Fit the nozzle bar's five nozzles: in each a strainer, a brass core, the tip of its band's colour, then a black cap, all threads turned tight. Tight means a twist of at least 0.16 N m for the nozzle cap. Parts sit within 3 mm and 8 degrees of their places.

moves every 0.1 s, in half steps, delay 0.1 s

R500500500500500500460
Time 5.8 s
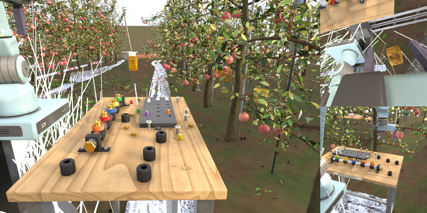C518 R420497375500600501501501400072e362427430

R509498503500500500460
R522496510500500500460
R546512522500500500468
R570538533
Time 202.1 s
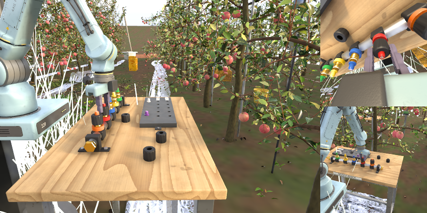C518 R451559426500600500457500410032e404440436

R511500488500616500500
R509500487500616500500
R506500486500614500500
R502500485500616500500e513506523
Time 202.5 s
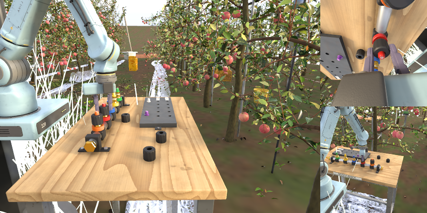C518 R453559424500600500403500475032e408441443

R499500484500616500500
R495500485500616500500
R492500486500614500500
R490500488500604500500
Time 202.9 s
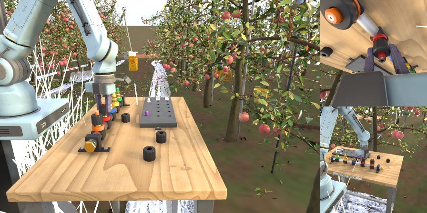C518 R452559420500600500418500557032e411443449

R489500491500594500500
R490500495500578500500
R493500496500564500500
R493500498500552500500
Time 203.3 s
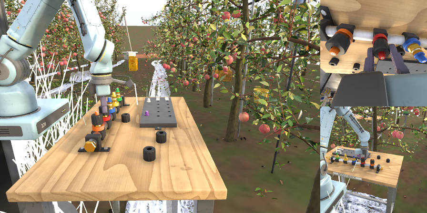C518 R450559419500600500470500595032e413444456

R494500500500542500500
R494500500500536500500
R494500500500532500500
R498500501500520500500
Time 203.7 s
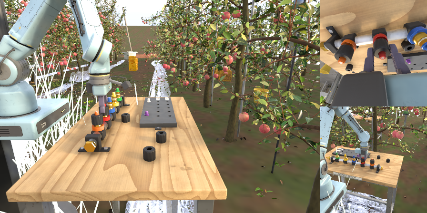C518 R449559418500600500498500600033e414445459

R500500500500508500500
hold
hold
R500500500500502500510
hold
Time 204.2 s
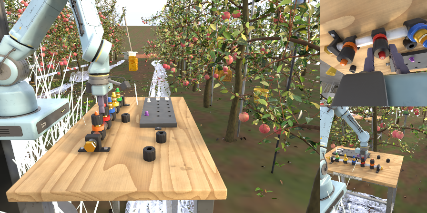C518 R449559419500600500504500600033e414446460

hold
hold
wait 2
R499498498
R501490498
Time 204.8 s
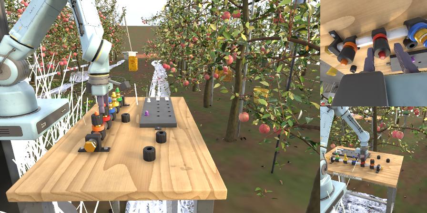C518 R449559418500600499505501600043e414446460

R501474498
R503460497500496500500
R516454485500474500500
R536454468500450500500
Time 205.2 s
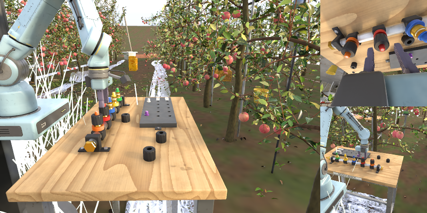C518 R450552418500600500501500600043e411444461

R548472458500430500500
R554494457500418500500
R552506457498414501500
R548508458498414501500
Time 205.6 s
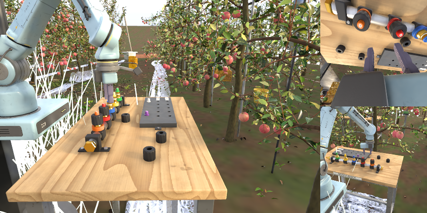C518 R460548409500600500449500586043e412444453

R545508462500414500500
R545510462500414500500
R545510463500412500500
R544510464500412500500
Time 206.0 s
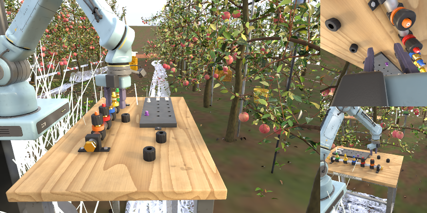C518 R470550400500600500407500538043e417448442

R544510464500414500500
R544510464500414500500
R545512463500414500500
R545514463499414498500
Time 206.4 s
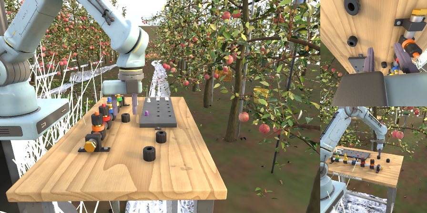C518 R479552393499600500404499474043e421455430

R545522462499412498500
R545528462500414500500
R538538468500424500500
R530542476500436500500
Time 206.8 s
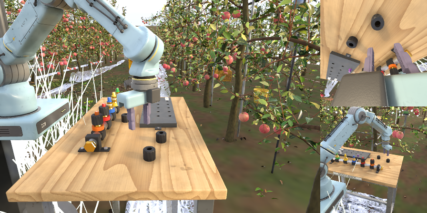C518 R489557384499600500439500421043e425464419

R518542484499452498500
R510538493499468498500
R504522499
R500508500500496500500
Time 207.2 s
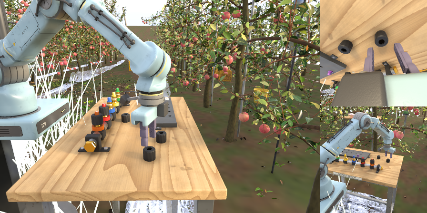C518 R493566382500600500467500406043e429473413

hold
hold
hold
R500520500
R499540498
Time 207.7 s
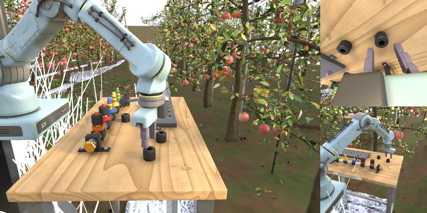C518 R493566382500600500467500406043e429473412

R499546496
R497536497
R498518499e501510489
R500506500
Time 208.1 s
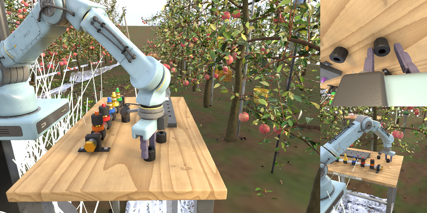C518 R492575381500600500467500406043e431477411

hold
hold
R500500500500500500480
hold
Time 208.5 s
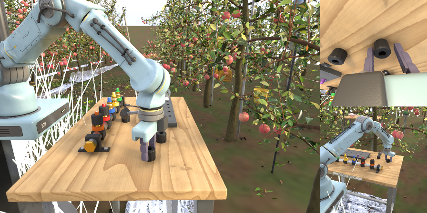C518 R492575381500600500467500406043e431478410

hold
hold
hold
hold
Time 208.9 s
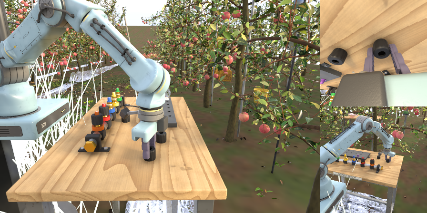C518 R492575381500600500467500406033e431478410

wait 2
R492482509500492500500
R483464520500478500500
R467454543498452501500
R452458562500428500500
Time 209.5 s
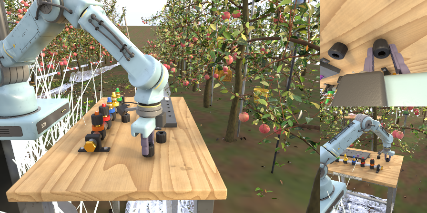C518 R490571383500600500474500403033e429474411

R446460570500412500500
R449464565500408500500
R452468564501406502500
R453470560501406502500
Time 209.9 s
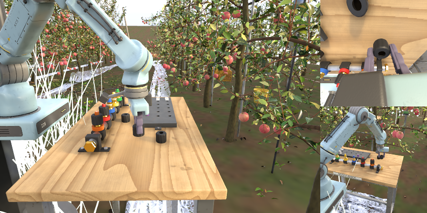C518 R480563397500600500534500406033e419460414

R455470557500406500500
R456472557500408500500
R456472557500408500500
R456474557500408500500
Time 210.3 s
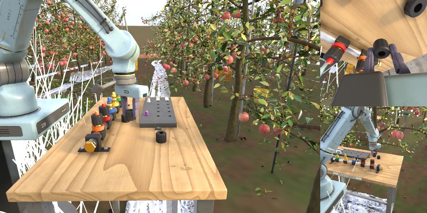C518 R470556410500600500587500451033e409450415

R455472557501406502500
R455470559501406502500
R452470564500406500500
R449470567500408500500e456474507
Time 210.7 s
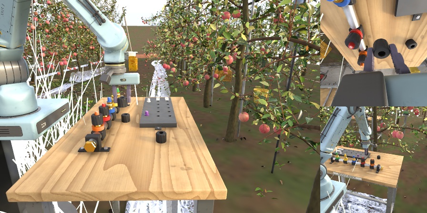C518 R461550422500600500598500519033e400444417

R449476565501418502500e462478507
R451486560501430502500
R462502549502446501500
R476516532502466501500
